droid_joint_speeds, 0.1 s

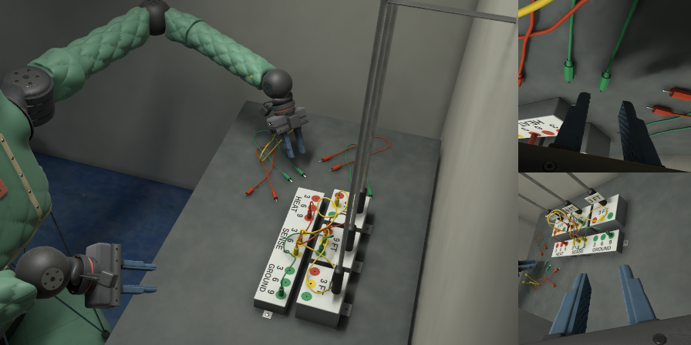R joints 135 72 -122 137 -98 36 67, 630 -204 307, 60 58 -56, 32 -81 -50, 30. L joints 79 81 -84 107 -85 55 164, 744 519 66, 41 -33 -85, 63 77 0, 31. Torso joints 508. Base. Camera 1032 -835 1249, -21 71 -68, 95 30 1

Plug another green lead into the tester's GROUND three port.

[0.00, 0.00, 0.00, 0.00, 0.00, 0.00, 0.00, 0.73, -0.23, 0.03, -0.02, -0.04, 0.26, -0.65, -0.27, 0.72, 0.000, 0.000, 0.000, 0.00]
